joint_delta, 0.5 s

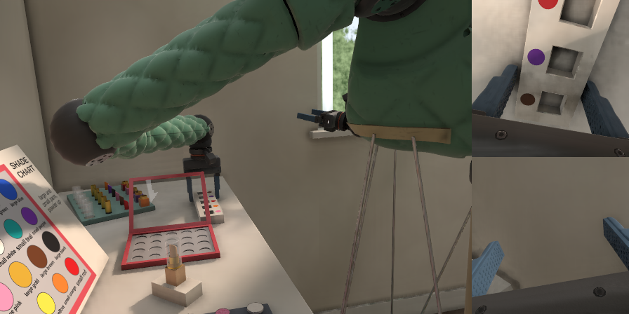R joints -25 88 -31 136 -72 -74 129, 510 -449 1004, 99 -2 17, -2 -100 1, 110. L joints 60 32 -87 107 61 -85 -148, 643 20 800, 0 0 -100, 69 72 0, 70. Torso joints 766. Base. Camera -110 883 1155, 57 -79 -20, -82 -58 -5

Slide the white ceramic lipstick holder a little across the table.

R500500500500500499501500 L499493498506497495512482
